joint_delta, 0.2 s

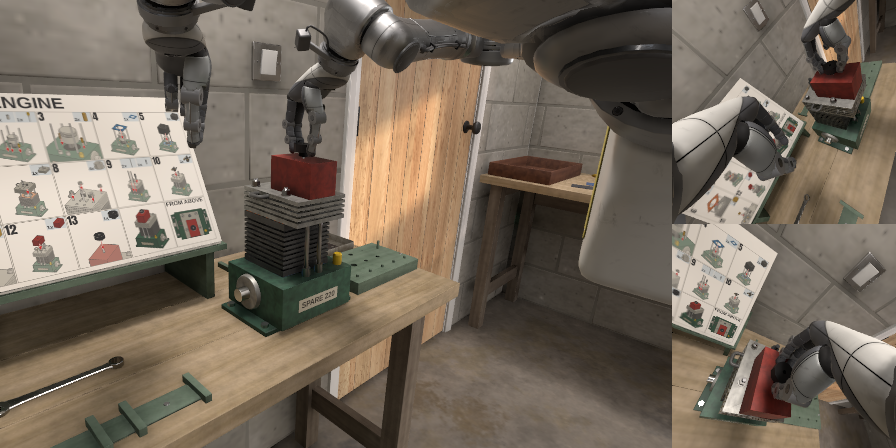R joints 90 42 -79 121 59 -95 112, 613 -25 322, 0 2 -100, 97 -24 -1, 28, tips 15 28 133, 26 72 135, 7 74 135, -11 45 61. L joints 83 78 -75 129 75 -53 43, 595 195 351, 0 -1 -100, -82 58 0, 11, tips 15 -31 134, 17 -70 136, 7 -47 80, -11 -44 71. Torso joints 702. Base. Camera 42 512 422, 64 -71 -29, -73 -68 6

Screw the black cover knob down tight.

R503495499498505482514499t500501500i500501500m500501500r500500501 L500498500501497499503501t499500500i500500500m500500500r500500500 B500500500
